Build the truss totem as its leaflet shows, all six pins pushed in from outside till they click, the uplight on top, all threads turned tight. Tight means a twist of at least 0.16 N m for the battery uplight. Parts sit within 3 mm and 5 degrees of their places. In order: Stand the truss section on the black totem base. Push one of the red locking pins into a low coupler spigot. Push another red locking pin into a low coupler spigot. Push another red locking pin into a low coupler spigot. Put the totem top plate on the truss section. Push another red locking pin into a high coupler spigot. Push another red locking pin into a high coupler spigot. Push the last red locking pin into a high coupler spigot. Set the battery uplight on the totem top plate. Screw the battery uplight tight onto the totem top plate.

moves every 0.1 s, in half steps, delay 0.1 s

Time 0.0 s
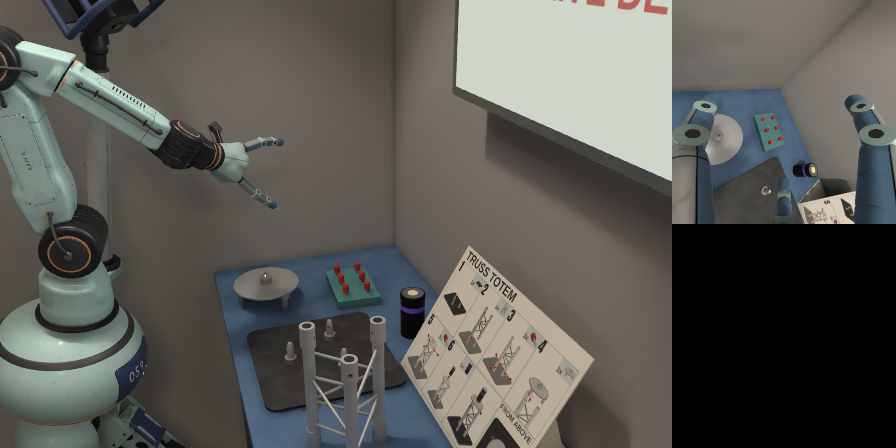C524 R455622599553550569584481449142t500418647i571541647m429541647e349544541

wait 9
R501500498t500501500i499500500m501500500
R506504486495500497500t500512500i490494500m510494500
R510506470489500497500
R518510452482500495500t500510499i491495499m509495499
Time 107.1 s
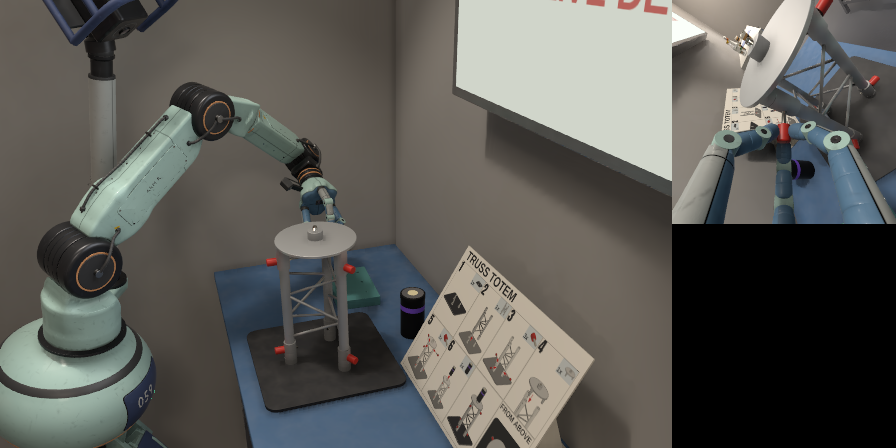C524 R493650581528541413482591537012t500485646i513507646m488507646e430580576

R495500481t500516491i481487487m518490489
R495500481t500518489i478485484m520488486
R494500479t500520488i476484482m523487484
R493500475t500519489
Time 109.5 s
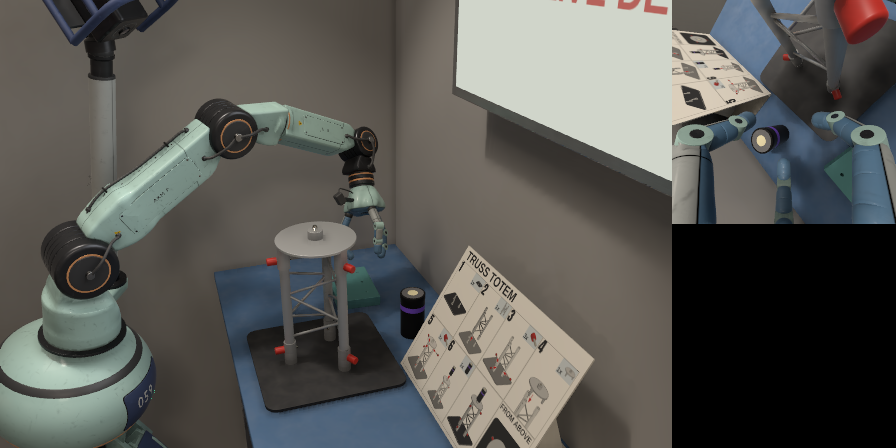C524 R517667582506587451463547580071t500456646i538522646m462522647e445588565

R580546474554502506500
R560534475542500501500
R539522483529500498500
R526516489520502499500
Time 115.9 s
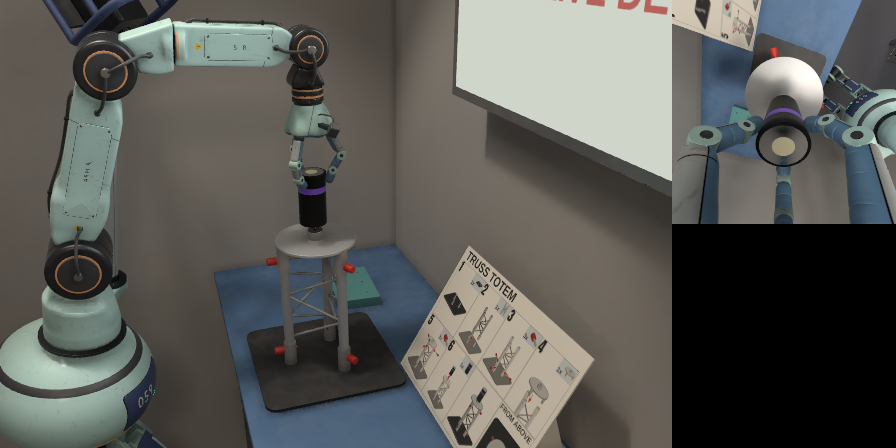C524 R486609553500600500400500496052t500466646i529517646m470517646e402547528

hold
hold
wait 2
R501502496
R504506493
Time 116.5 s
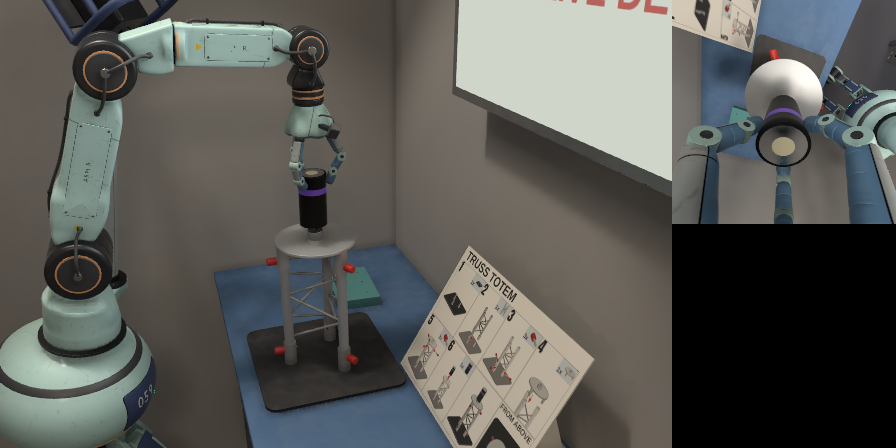C524 R486609552500600500400500496052t500466646i529517646m470517646e402547528

R503508495
R499508498
R500508500
R500506500
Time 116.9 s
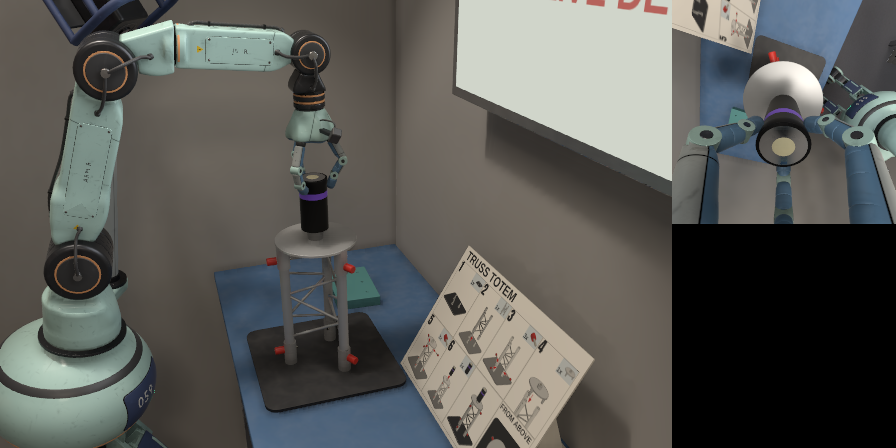C524 R486611551500600500400500496052t500466646i529517646m470517646e402547528

hold
hold
R502504499500548500500t500511497i487491495m515491495
R502504499498594501500t500510497m514491495
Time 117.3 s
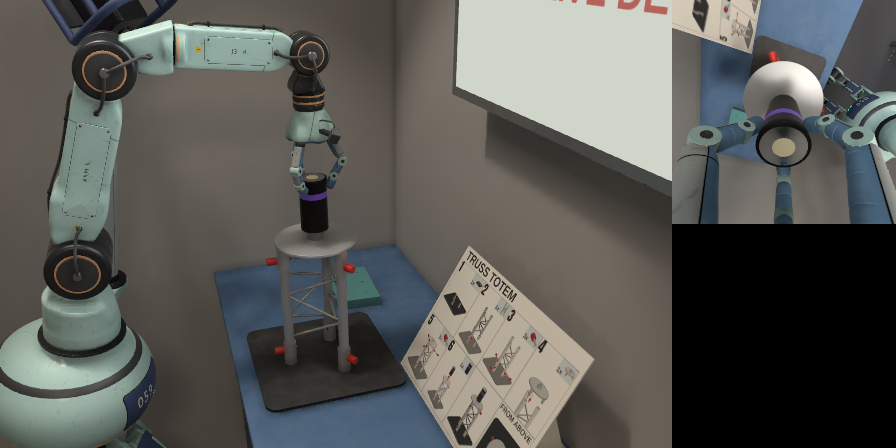C524 R486611551500600500400500500052t500466646i529517646m470517646e402547528

R502504499498610501500i488492496m513491496
R502504499500612500500t500509497i488492496
R502504499500612500500i489492496m512491496
R502504499498612501500t500509498i489493496
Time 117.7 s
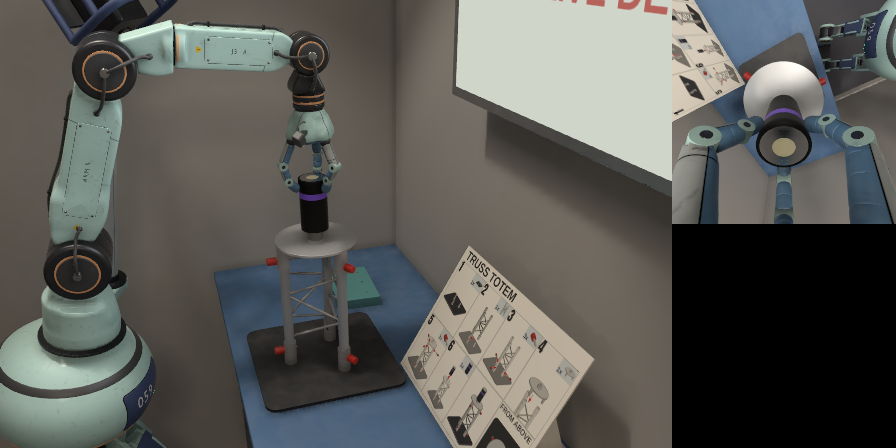C524 R486611551500600500431500572052t500466646i529517646m470517646e402547528

R502504499498612501500
R501504498500614500500
R501504498499614498500t500509498m511492497
R502504499498612501500
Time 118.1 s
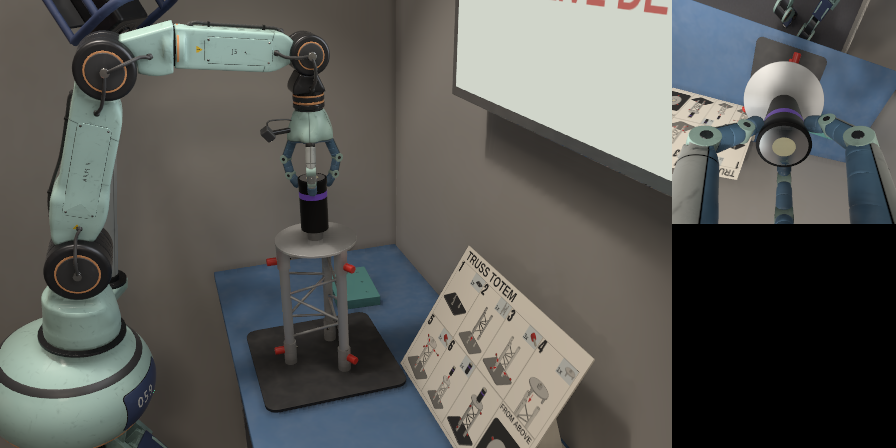C524 R486611551500600500508500600052t500466646i530517646m470517646e402547528

R502504499498612501500
R501504498500612500500
R501504498499614498500
R501504498500614500500i488494497m509491497
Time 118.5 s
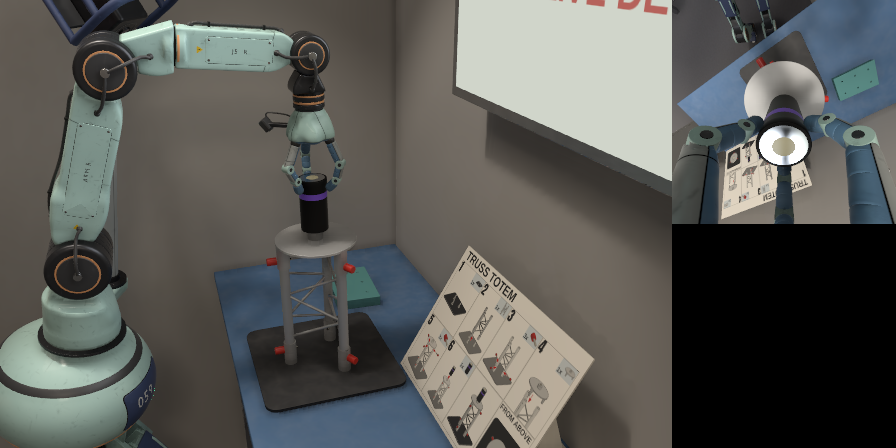C524 R486611551500600500579500561052t500466646i530516646m471517646e402547528

R502504499500612500500
R501504498498614501500
R499504498498614501500
R500504500499614498500
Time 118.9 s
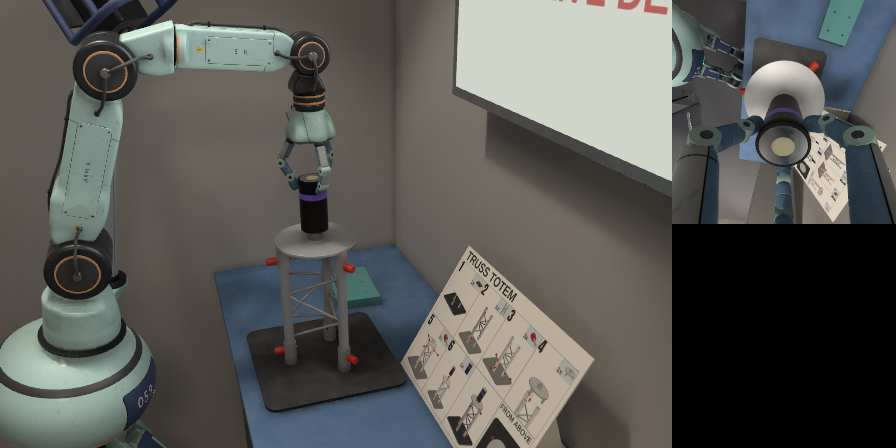C524 R486611551500600500599500483052t500465646i530516646m470517646e402547528

R500504500499614498500i488495497
R499504498498612501500m510492497
R499504498498612501500
R499504498498614501500i489494497
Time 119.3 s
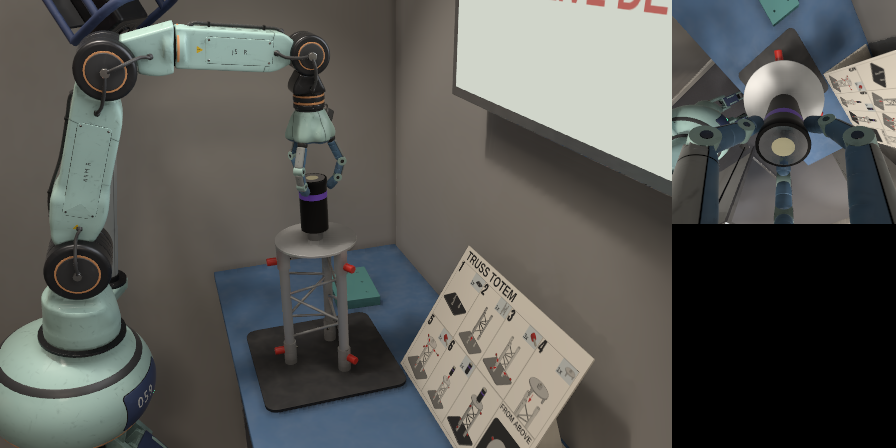C524 R486611551500600500554500416052t500465646i529517646m470517647e402547528

R499504498500614500500
R499504498500612500500
R500504500498610501500
R500504500498614501500
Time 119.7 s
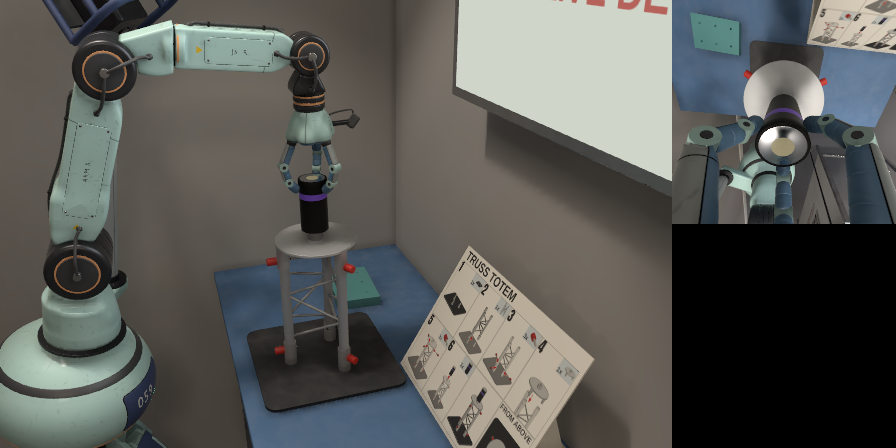C524 R486611551500600500473500404052t500465646i529517646m470516647e402547528

R500504500498612501500
R500504500498606501500
R500504500498568501500
hold
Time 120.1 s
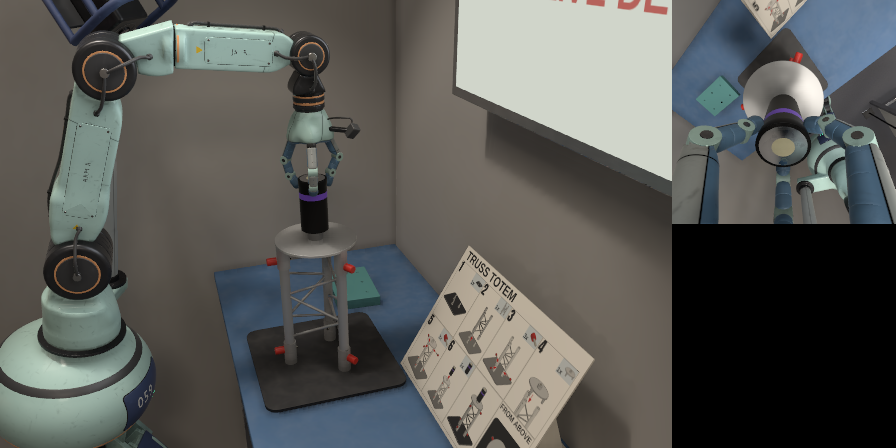C524 R486611551500600500414500449052t500466646i529517646m469516647e402547528

hold
hold
R500498500500500500500
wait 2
Ri490493497m512493496
R500502500t500506498i494496498m507495498
Rt500501500i499499500m501499500
Rt500498500i501501500m498501500
Rt500496500i503502500m497502500
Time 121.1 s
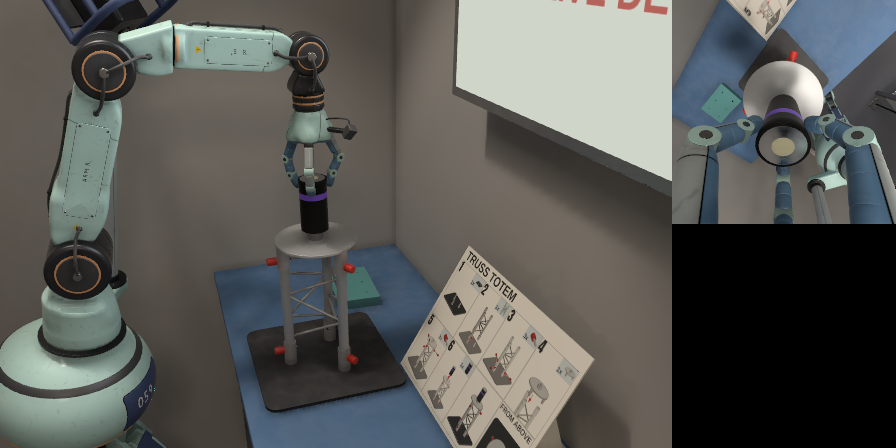C524 R486611551501600500412500453054t500465646i529517646m468517647e402547528

Rt500496500i503502500m497502500
hold
Ri502501500
Ri502501500m499501500
R500500500500482500500
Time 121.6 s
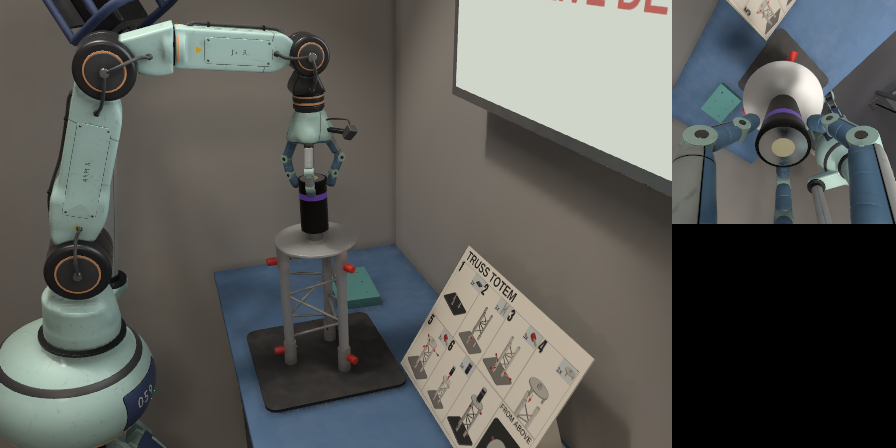C524 R486611551500600500412500453062t500460646i533519646m466519647e402547528

R500504500500436500500
R500504500501398502500
R500502500501384502500
R500502500502384499500
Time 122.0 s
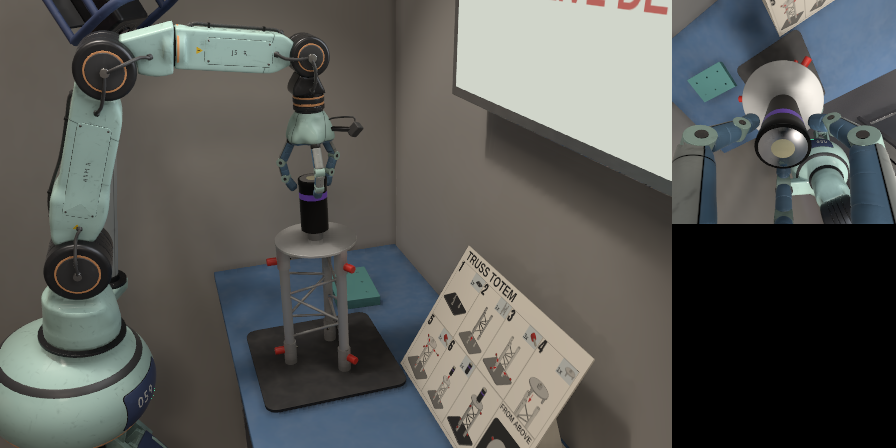C524 R486612551500600500439500421063t500460646i534520646m465519647e402547528

R500500500502382499500
R499500498500380500500
R500500500500382500500
R500500500501382502500
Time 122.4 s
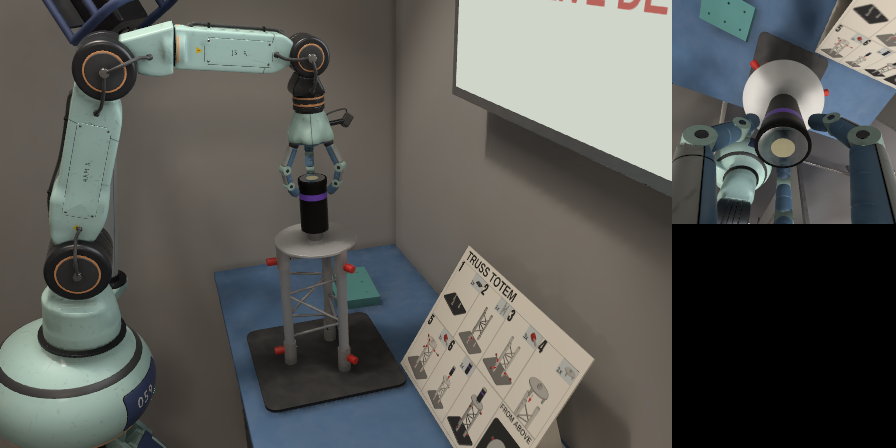C524 R486612551500600499522499402063t500460646i534520646m465520647e402547528

R500500500501382502500
R502500499502382501500
R500500500502382501500
R500500500500382500500
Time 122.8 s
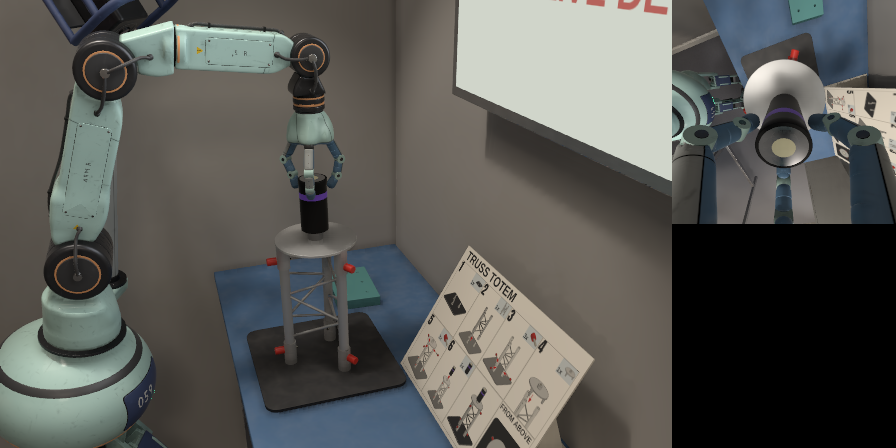C524 R486612551500600500590500456063t500460646i534520646m465520647e402547528

R500500500500382500500
R500500500501380502500
R500500500501380502500
R500500500502384499500
